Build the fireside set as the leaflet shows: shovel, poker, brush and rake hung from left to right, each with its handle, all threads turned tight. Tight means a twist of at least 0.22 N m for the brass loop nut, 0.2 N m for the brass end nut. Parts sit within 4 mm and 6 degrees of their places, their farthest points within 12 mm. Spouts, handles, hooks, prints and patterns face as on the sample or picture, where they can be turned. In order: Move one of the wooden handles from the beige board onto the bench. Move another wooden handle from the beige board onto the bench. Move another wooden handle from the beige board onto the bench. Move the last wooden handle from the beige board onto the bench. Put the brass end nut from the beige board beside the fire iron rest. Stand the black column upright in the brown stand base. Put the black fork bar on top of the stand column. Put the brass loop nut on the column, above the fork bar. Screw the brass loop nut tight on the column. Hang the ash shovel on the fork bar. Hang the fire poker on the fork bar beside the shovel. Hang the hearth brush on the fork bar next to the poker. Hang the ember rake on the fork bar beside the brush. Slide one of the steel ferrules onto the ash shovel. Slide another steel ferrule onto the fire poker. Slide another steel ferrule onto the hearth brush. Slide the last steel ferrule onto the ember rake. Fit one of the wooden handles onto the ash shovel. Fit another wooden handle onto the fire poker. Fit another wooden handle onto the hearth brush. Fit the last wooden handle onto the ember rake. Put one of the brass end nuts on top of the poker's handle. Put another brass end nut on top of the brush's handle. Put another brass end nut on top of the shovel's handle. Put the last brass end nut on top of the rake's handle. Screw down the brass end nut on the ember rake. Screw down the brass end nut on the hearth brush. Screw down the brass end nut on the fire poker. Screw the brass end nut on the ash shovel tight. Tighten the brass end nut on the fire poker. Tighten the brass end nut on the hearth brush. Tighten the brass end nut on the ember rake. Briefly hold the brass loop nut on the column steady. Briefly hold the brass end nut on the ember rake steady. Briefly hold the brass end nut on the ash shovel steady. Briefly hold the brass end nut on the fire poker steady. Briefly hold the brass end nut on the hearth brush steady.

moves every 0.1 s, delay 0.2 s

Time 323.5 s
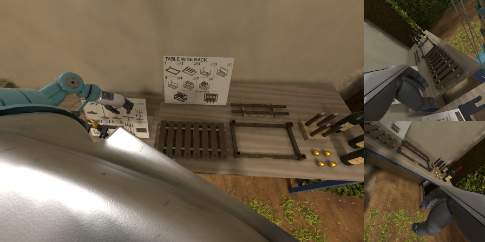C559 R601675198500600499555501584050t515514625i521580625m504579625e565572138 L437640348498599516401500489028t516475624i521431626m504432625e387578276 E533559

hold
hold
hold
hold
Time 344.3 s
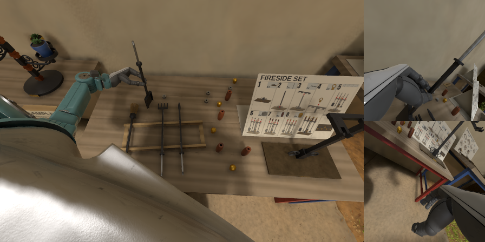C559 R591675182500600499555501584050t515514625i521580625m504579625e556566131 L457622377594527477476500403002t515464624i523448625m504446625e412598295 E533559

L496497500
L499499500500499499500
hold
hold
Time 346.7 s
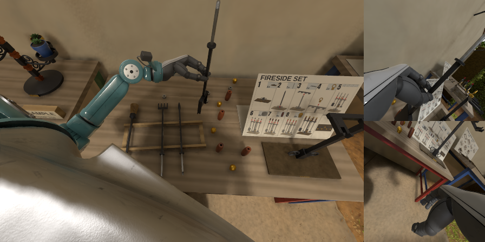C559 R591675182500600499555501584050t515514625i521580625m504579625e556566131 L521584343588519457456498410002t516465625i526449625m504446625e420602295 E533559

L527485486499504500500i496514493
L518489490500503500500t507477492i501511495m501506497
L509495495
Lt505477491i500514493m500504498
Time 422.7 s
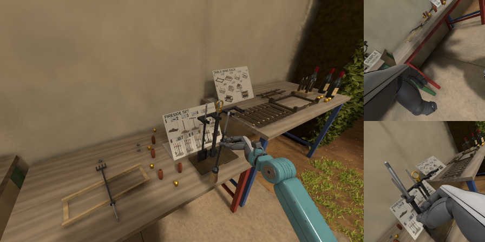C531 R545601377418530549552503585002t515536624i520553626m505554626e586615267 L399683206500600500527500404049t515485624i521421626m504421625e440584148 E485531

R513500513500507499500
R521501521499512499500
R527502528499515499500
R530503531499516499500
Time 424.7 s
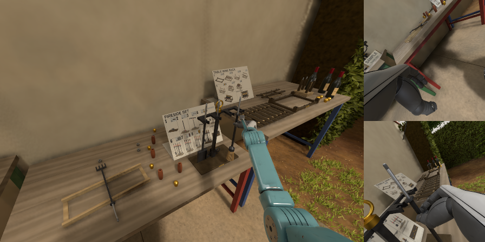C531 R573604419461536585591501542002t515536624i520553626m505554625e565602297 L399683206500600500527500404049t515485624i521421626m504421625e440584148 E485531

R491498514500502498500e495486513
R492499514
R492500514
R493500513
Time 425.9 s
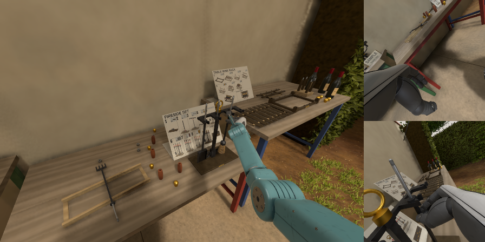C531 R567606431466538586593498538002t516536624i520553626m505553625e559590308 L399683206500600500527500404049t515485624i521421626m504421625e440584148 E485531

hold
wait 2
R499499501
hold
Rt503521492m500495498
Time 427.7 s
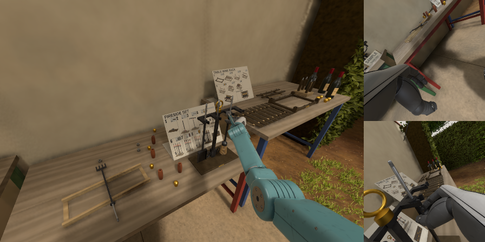C531 R566605431466538586593498538009t515532625i520556626m504557625e558590308 L399683206500600500527500404049t515485624i521421626m504421625e440584148 E485531

Rt500498500
hold
hold
hold
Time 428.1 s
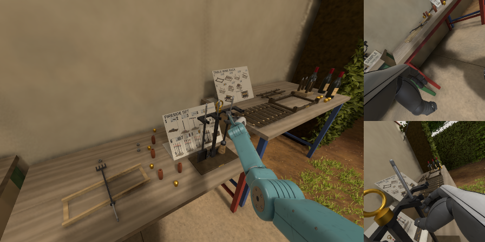C531 R566605431466538586593498538025t515526625i521567625m504566625e558590308 L399683206500600500527500404049t515485624i521421626m504421625e440584148 E485531

hold
hold
hold
hold
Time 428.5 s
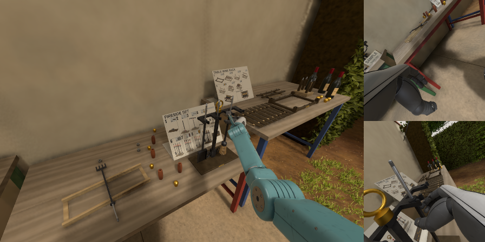C531 R566606431466538586593498538025t515527625i521567625m504566625e558590308 L399683206500600500527500404049t515485624i521421626m504421625e440584148 E485531

hold
hold
hold
hold
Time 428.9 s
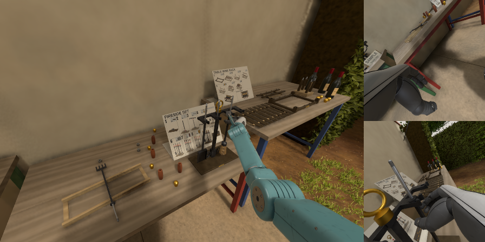C531 R566606431466538586593498538025t515527625i521567625m504566625e558590308 L399683206500600500527500404049t515485624i521421626m504421625e440584148 E485531

hold
hold
hold
hold
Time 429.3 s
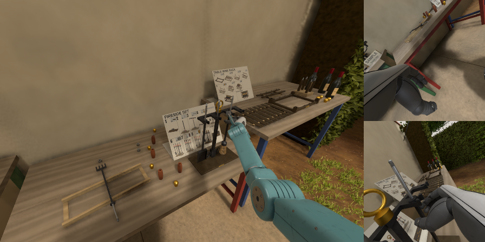C531 R566606431466538586593498538025t515527625i521567625m504566625e558590308 L399683206500600500527500404049t515485624i521421626m504421625e440584148 E485531

R501500499
R505500491
R509501481t500499500i500501500m500502500
R517505472500500497500
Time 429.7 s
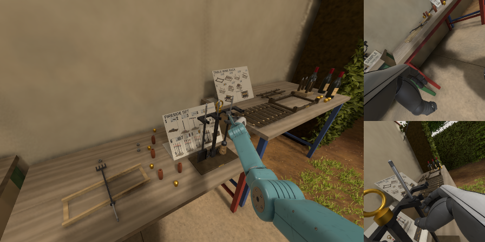C531 R567605430466538586593498538025t515527625i521567625m504566625e559590308 L399683206500600500527500404049t515485624i521421626m504421625e440584148 E485531

R524509470501499493500
R529516477501498488500
R530520487502498484500
R528521489502497482500
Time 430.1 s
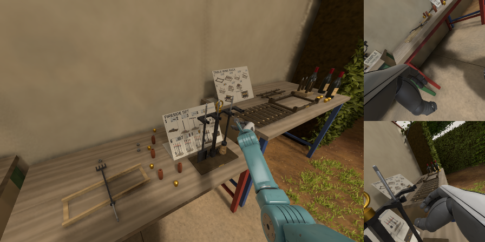C531 R575608419468540586592491538027t515526625i521568625m504568625e564601298 L399683206500600500527500404049t515485624i521421626m504421625e440584148 E485531

R525521485501496482500
R520519478501494483500
R514517473500492484500
R508516469499491484500e532512466
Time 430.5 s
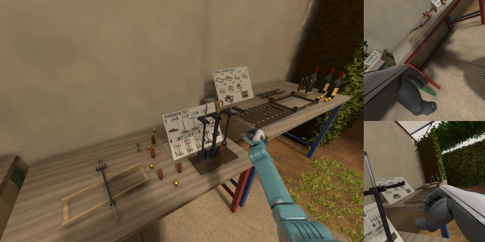C531 R586617413475546585584467542027t515526625i521568625m504568625e572606291 L399683206500600500527500404049t515485624i521421626m504421625e440584148 E485531

R504516466499490485500e532509465
R498517465498489486500e531505464
R493516464497488487500
R489517463497486488500
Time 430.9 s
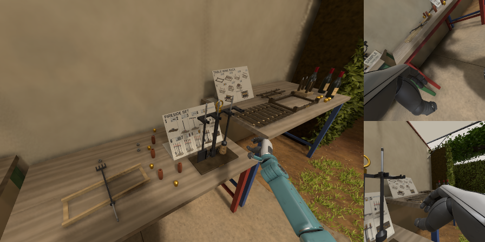C531 R589624399475553581568450554027t515526625i521568625m504568625e584611277 L399683206500600500527500404049t515485624i521421626m504421625e440584148 E485531

R485517462497485489500
R483517461496486490500
R481517460495486491500
R480517459494485493500
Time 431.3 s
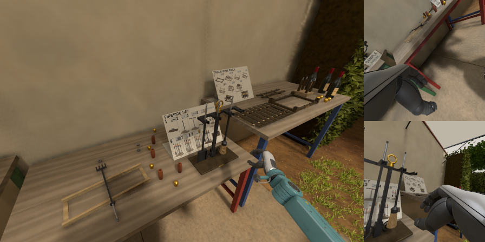C531 R584632383469561573546443567027t515526625i521568625m504568625e596611262 L399683206500600500527500404049t515485624i521421626m504421625e440584148 E485531

R479516458494485494500
R478516457494485494500
R477516458494485495500
R478515460494486496500
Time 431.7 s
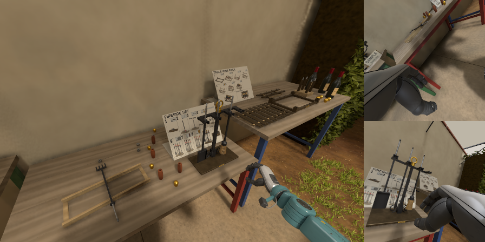C531 R575639365463570560525445580027t515526625i521568625m504568625e607606250 L399683206500600500527500404049t515485624i521421626m504421625e440584148 E485531

R480513463494488497500
R484510471495490497500
R489507481497493498500
R495504491
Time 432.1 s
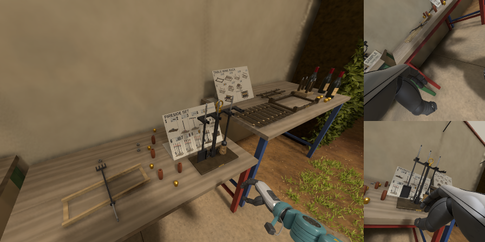C531 R566645348457577546506451587027t515526625i521568625m504568625e614599243 L399683206500600500527500404049t515485624i521421626m504421625e440584148 E485531

R499502497499499500500
hold
R500500500
B500500501
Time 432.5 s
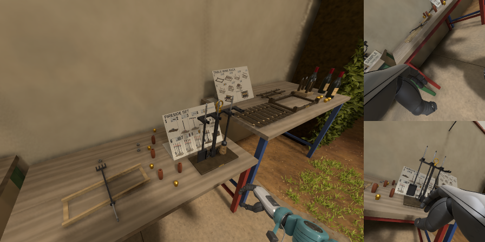C531 R564647344456579543501453588027t515526625i521568625m504568625e616597242 L399683206500600500527500404049t515485624i521421626m504421625e440584148 E485531

B502499505
B506499513
B511498523
R500500501 B515497532
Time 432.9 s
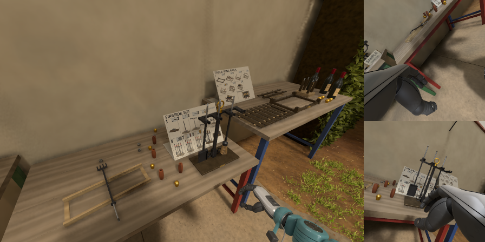C531 R564647344456579543501453588027t515526625i521568625m504568625e616597241 L399683206500600500527500404049t515485624i521421626m504421625e439584148 E485531

B519495541
B523495549
B527495557
B530495563
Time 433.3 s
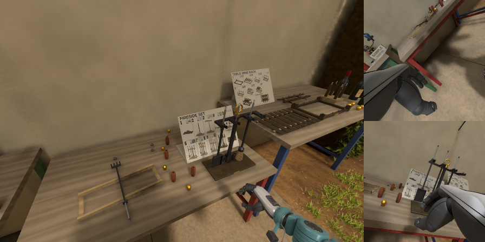C531 R564647344456579543501453588027t515526625i521568625m504568625e617597239 L399683206500600500527500404049t515485624i521421626m504421625e438584148 E485531

B532494568
B534493573
B535493576
B537494579
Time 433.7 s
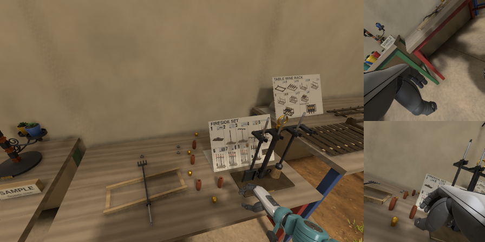C531 R564647344456579543501453588027t515526625i521568625m504568625e617597237 L399683206500600500527500404049t515485624i521421626m504421625e438584148 E485531

B537494580
B537494580
B537493579
B536493577
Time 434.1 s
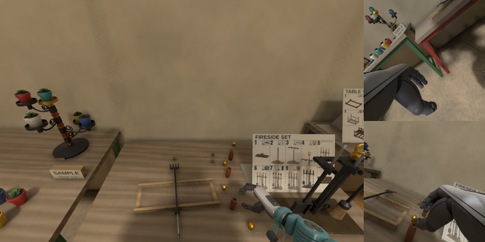C531 R564647344456579543501453588027t515526625i521568625m504568625e617597236 L399683206500600500527500404049t515485624i521421626m504421625e438584148 E485531

B534494573
B532495568
B530495563
B526495557
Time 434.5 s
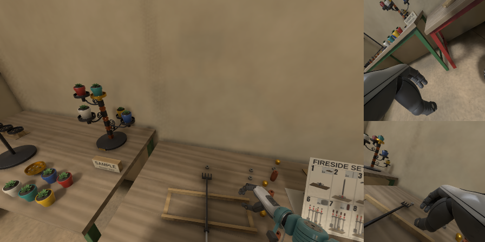C531 R564647344456579543501453588027t515526625i521568625m504568625e617597237 L399683206500600500527500404049t515485624i521421626m504421625e438584148 E485531

B523495549
B519495541
B515496533
B511498524
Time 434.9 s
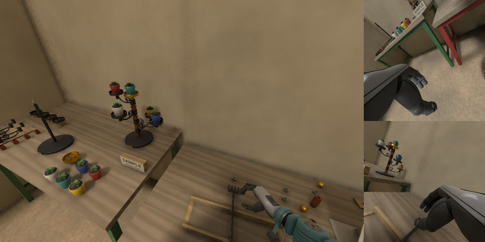C531 R564647344456579543501453588027t515526625i521568625m504568625e617597239 L399683206500600500527500404049t515485624i521421626m504421625e439584148 E485531

B507499514
hold
hold
hold
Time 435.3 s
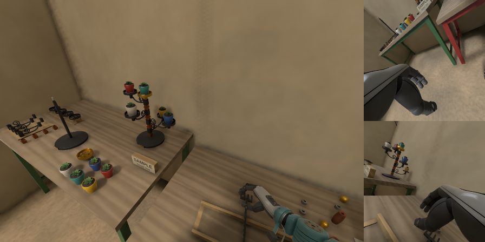C531 R564647344456579543501453588027t515526625i521568625m504568625e617597242 L399683206500600500527500404049t515485624i521421626m504421625e440584148 E485531

hold
hold
hold
Re497503497
hold
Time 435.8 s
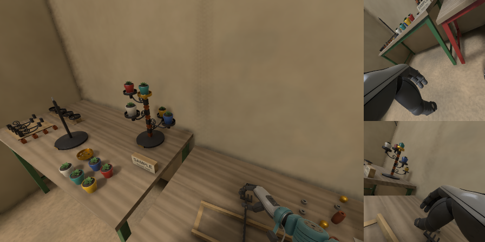C531 R564647344456579543501453588027t515526625i521568625m504568625e616597242 L399683206500600500527500404049t515485624i521421626m504421625e440584148 E485531

Re494506495
hold
Re493507495
hold
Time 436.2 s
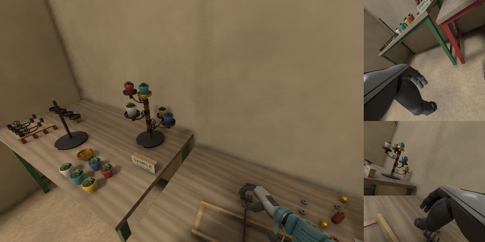C531 R564647344456579543501453588027t515526625i521568625m504568625e615598241 L399683206500600500527500404049t515485624i521421626m504421625e440584148 E485531

Re493507495
Re492507494
Re491507494
Re491507495
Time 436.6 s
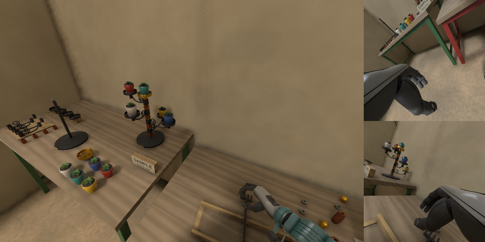C531 R564647344456579543501453588027t515526625i521568625m504568625e612600239 L399683206500600500527500404049t515485624i521421626m504421625e440584148 E485531

Re490508494
Re488510494
Re485511493
Re480513492
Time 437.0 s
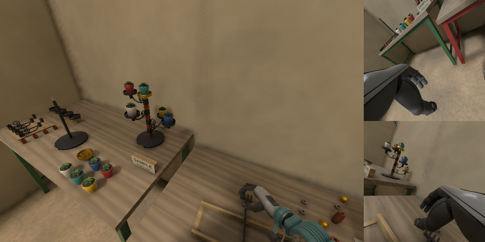C531 R564647344456579543501453588027t515526625i521568625m504568625e609604237 L399683206500600500527500404049t515485624i521421626m504421625e440584148 E485531

Re478514492
hold
hold
hold
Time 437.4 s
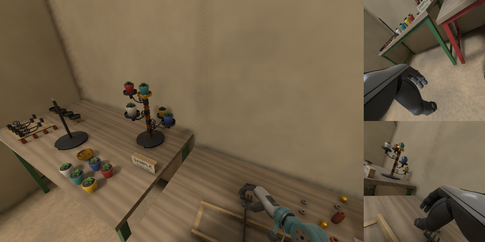C531 R564647344456579543501453588027t515526625i521568625m504568625e601609233 L399683206500600500527500404049t515485624i521421626m504421625e440584148 E485531

R500500499
R499502496500497497500
R498503492500493494500
R497504488500489490500
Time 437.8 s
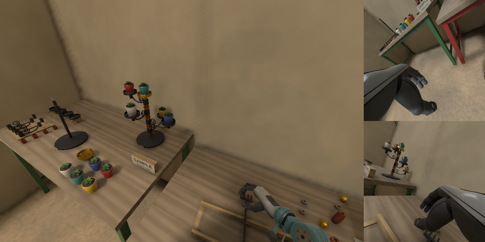C531 R564647344456579543501453588027t515526625i521568625m504568625e600609233 L399683206500600500527500404049t515485624i521421626m504421625e440584148 E485531

R496505484500487488500
R495506483500486487500
R495506483499486487500e517485504
R496506483499486487500
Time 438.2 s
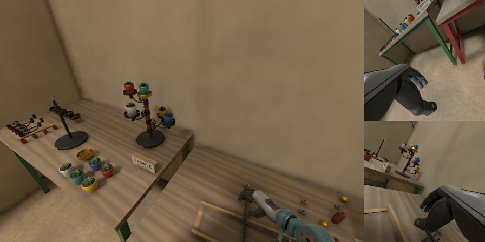C531 R562649338462585536479454586027t515526625i521568625m504568625e608604234 L399683206500600500527500404049t515485624i521421626m504421625e440584148 E485531

R495506482500486487500
R495506482500486487500
R495506483499486487500
R495506483499486487500
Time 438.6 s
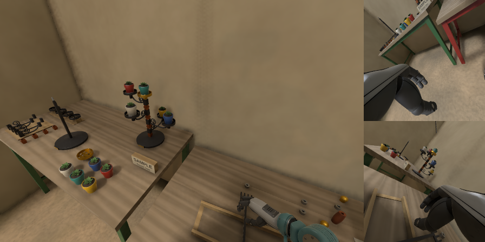C531 R561652330473592529454461580027t515526625i521568625m504568625e615597236 L399683206500600500527500404049t515485624i521421626m504421625e440584148 E485531

R495506483500485487500
R495506482500485487500
R495506482499486487500
R495507482499486487500
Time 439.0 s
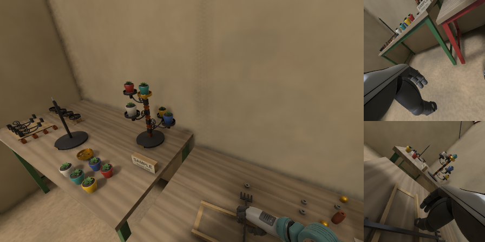C531 R559655322486596524431473568027t515526625i521568625m504568625e619593238 L399683206500600500527500404049t515485624i521421626m504421625e440584148 E485531

R495506482500486487500
R495506482500486487500
R496506483499487488500
R496505487499490491500
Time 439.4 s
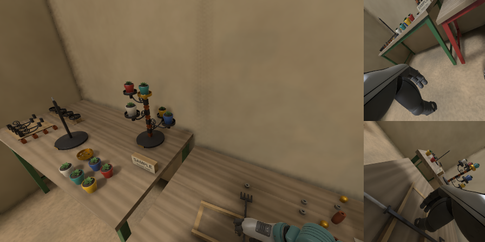C531 R558657315500597522415488552027t515526625i521568625m504568625e621590240 L399683206500600500527500404049t515485624i521421626m504421625e440584148 E485531

R497504491500493493500
hold
R500500499500499499500
R500500500
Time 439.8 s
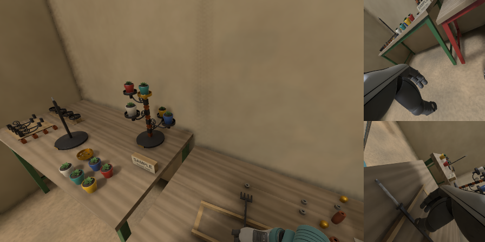C531 R557659310510597523408500540027t515526625i521568625m504568625e622590242 L399683206500600500527500404049t515485624i521421626m504421625e440584148 E485531

hold
R500502500
R501509502
R502517503
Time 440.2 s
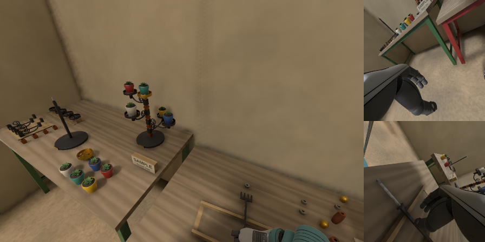C531 R557659310510597523408500539027t515526625i521568625m504568625e622590242 L399683206500600500527500404049t515485624i521421626m504421625e440584148 E485531

R502521504500499501500
R502521505
R503519505e494508504
R502515503
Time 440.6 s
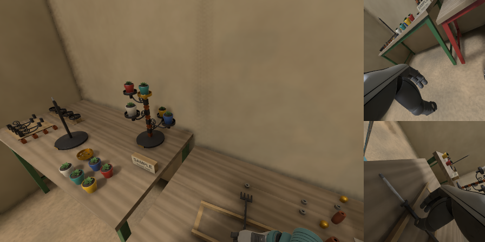C531 R557667311509597523408500539027t515526625i521568625m504568625e620592243 L399683206500600500527500404049t515485624i521421626m504421625e440584148 E485531

R501509502
hold
hold
Rt500504500i500498500m500497500
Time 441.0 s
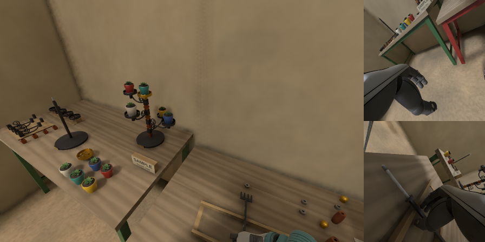C531 R558672312509597523408499539027t515526625i521568625m504568625e619594245 L399683206500600500527500404049t515485624i521421626m504421625e440584148 E485531

Rt500506500i500496500m500495500
Rt500506500i500496500m500495500
Rt500506500i500495500m500495500
Rt500505500i500495500m500495500
Rt500505500i500495500m500494500
